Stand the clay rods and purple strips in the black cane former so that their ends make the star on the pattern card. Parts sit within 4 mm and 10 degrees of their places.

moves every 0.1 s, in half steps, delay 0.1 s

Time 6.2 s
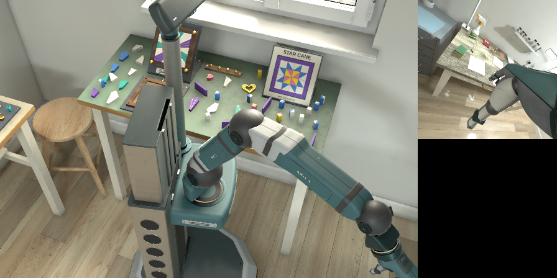C547 R620764384500600500577500436072t515488623i515606624m506543574e528706456

B500500569
R502500500 B500500574
B500500579
B500500581
B500500584
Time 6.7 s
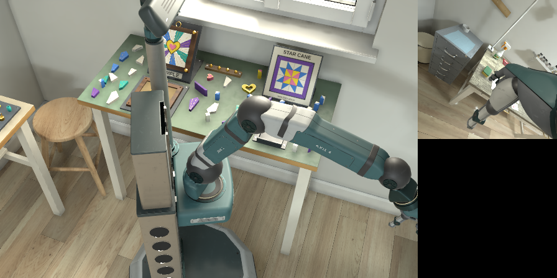C547 R642764424500600500591500459072t515488623i515606624m506543574e533706469

B500500584
B500500583
B500500580
B500500577
B500500572
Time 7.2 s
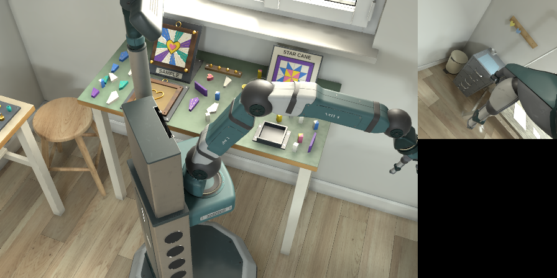C547 R651764468500600500599500485072t515488623i516606624m506543574e535706481

B500500566
B500500558
R500500500 B500500549
B500500540
R500500500 B500500530
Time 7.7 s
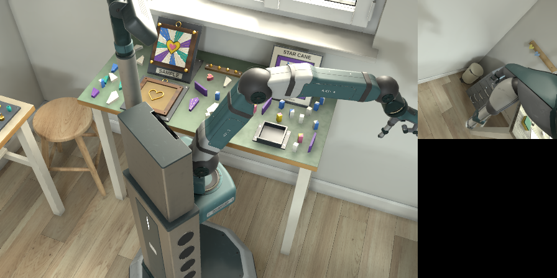C547 R650764505500600500600500506072t515488623i516606624m506543574e534706493

R500500498 B500500520
B500500509
R500500498
hold
hold
hold
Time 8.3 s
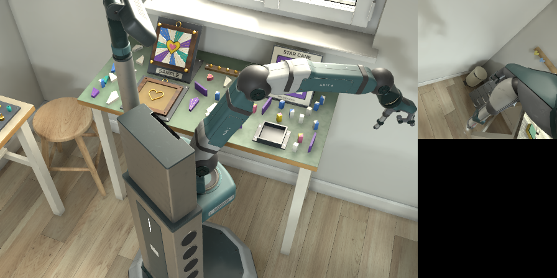C547 R649764512500600500599500511072t515488623i516606624m506543574e533706496

R495502505500498502500t500509502i500491502
R487502509499498504500t500512501i500489501
R475504519498496510500t500513501i500487500
R462508528499494514500t500510498i500489493
R450512537498492518500t500509492i500487485
